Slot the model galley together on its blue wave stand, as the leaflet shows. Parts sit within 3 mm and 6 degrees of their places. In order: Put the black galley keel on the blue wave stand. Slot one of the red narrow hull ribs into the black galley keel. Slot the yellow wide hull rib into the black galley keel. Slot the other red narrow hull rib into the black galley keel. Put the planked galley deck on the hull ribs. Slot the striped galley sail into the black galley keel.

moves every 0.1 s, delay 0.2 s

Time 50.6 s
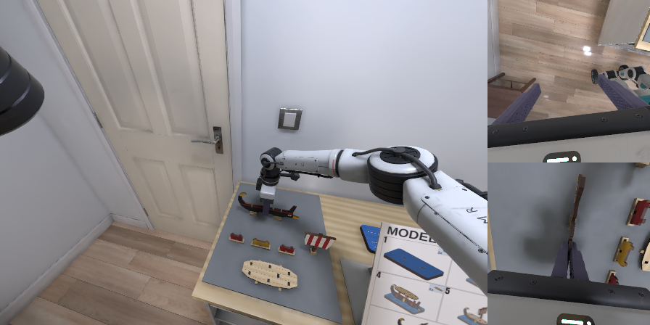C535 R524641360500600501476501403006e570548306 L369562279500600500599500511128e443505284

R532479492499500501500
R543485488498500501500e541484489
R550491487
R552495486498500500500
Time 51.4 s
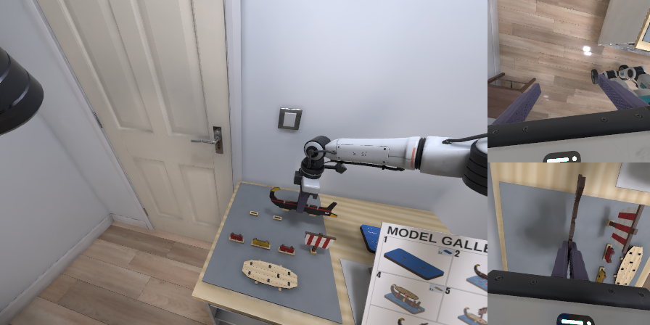C535 R557628351499600498475498403006e599537297 L369561279500600500599500511128e443505284

R553498487e527498478
R553499486
R552499486498500499500
R553500486
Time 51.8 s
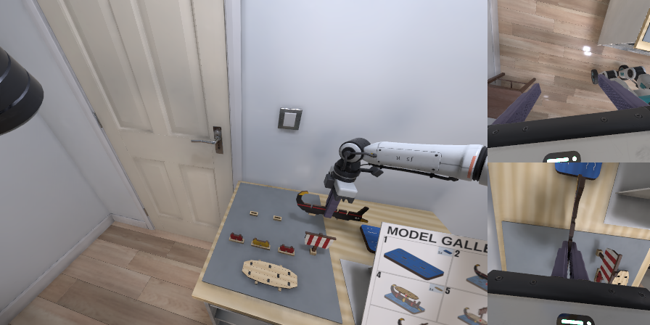C535 R581627345498600497475496403006e614536286 L369561279500600500599500511128e443505284

R553500487498501500500
R553500487
R552501486
R552502486499500500500
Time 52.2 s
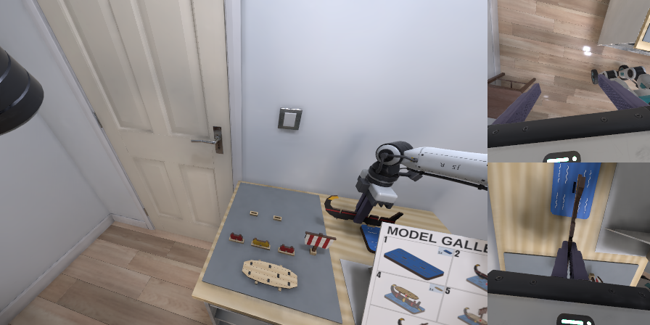C535 R604627339498600494474494404006e624538275 L369561279500600500599500511128e443505284

R552503487498500500500
R551505487e505501491
R547507488499501499500
R539509490499501499500
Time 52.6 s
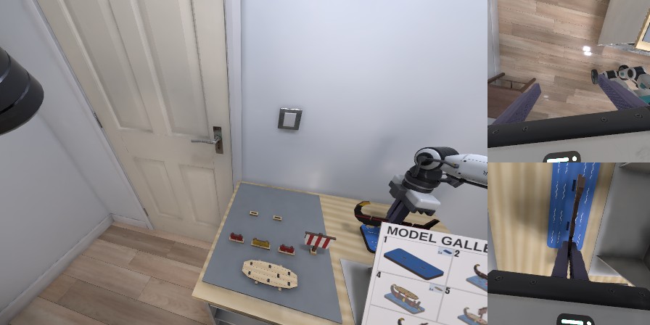C535 R628628333497600492474492404006e629540266 L369561279500600500599500511128e443505284

R530512493
R519512496
R509511498
hold
